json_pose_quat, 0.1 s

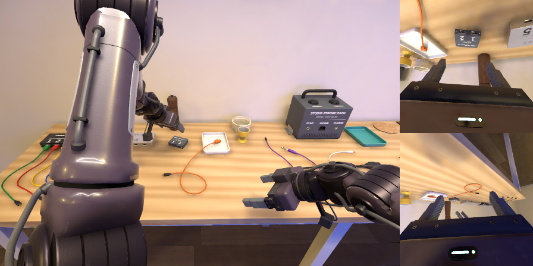R 457 282 945, -18 73 -66, -97 -24 0, 94. L 424 689 954, 55 32 -77, -50 87 0, 84. Camera 108 75 1386, 49 67 -56, 80 -60 0
{"right": {"position": [0.457, 0.282, 0.945], "rotation": [0.255, -0.718, 0.561, 0.324], "gripper": 0.094}, "left": {"position": [0.424, 0.689, 0.954], "rotation": [0.328, -0.243, 0.908, 0.089], "gripper": 0.084}}

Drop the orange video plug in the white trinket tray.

{"done": true}
